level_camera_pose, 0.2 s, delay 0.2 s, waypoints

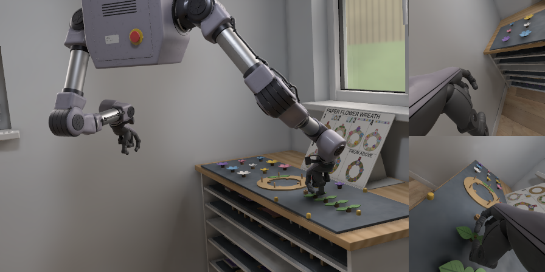R 355 498 1636, 0 100 0, -20 0 98, 6, tips 15 30 108, 22 59 110, 5 43 68, -11 40 60, -27 38 55. L -330 364 1962, 0 100 0, -30 0 -95, 33, tips 15 -14 111, 24 -79 112, 5 -44 74, -11 -40 66, -27 -38 59. Base. Camera 519, -1 16 99, 100 7 0
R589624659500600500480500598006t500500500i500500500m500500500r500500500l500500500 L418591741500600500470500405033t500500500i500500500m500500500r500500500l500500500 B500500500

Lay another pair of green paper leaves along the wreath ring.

R589621659500600500481500598000t501506498i500494497m500500496r500501498l500501498 L418591741500600500470500405032l500500498
